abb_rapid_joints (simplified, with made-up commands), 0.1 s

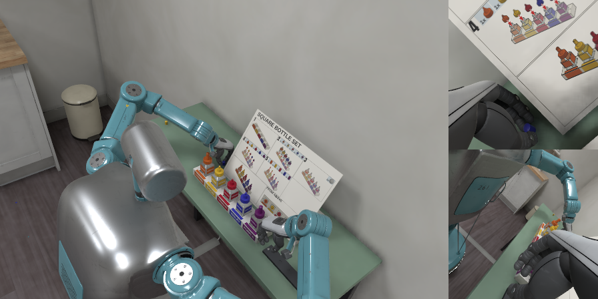R joints 115 74 -78 119 130 -80 -42, 390 -241 151, 0 1 -100, -3 100 1, 21, tips 15 29 124, 24 65 125, 7 65 126. L joints 128 49 -125 112 62 -54 75, 577 230 17, 0 0 -100, -100 0 0, 11, tips 15 -33 124, 24 -60 125, 6 -59 125. Torso joints 198. Base. Camera -148 -657 1092, 47 58 -66, 81 -59 6
T_ROB_R: MoveAbsJ [114.8,73.5,-78.5,118.6,129.5,-80.3,-42.1], v10, fine, tool0;
T_ROB_R: g_MoveTo 21.5;
T_ROB_R: Set_thumb [15.1,28.7,123.9];
T_ROB_R: Set_index [23.6,65.1,125.4];
T_ROB_R: Set_middle [6.5,65.3,125.7];
T_ROB_L: MoveAbsJ [128.3,48.7,-124.6,112.4,61.8,-54.5,75.4], v10, fine, tool0;
T_ROB_L: g_MoveTo 11.4;
T_ROB_L: Set_thumb [14.9,-33.0,124.0];
T_ROB_L: Set_index [24.3,-60.0,125.1];
T_ROB_L: Set_middle [6.3,-58.7,125.5];
Set_torso [197.7];
Set_base [0.0,0.0,0.0];

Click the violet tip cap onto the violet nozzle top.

T_ROB_R: g_MoveTo 21.6;
T_ROB_R: Set_thumb [15.2,29.3,123.9];
T_ROB_L: g_MoveTo 5.6;
T_ROB_L: Set_thumb [14.9,-36.0,124.0];
T_ROB_L: Set_index [23.3,-56.0,125.1];
T_ROB_L: Set_middle [6.3,-56.8,125.4];
